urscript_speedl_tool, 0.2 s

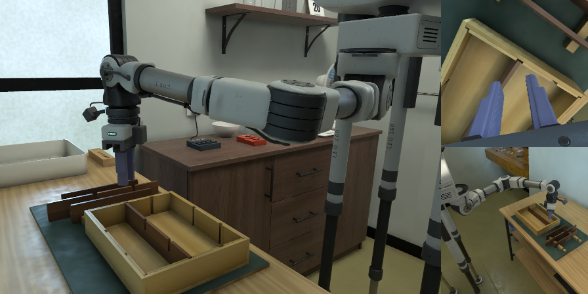R -200 242 707, 0 100 0, 13 0 99, 26. Base. Camera 1166, 0 23 97, 100 -2 0

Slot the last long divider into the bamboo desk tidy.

speedl(in_tool([0.143, 0.161, 0.005, 0.00, 0.03, -1.35]), a=5)
rq_move(194)
set_base([0.000, 0.000, 0.00])
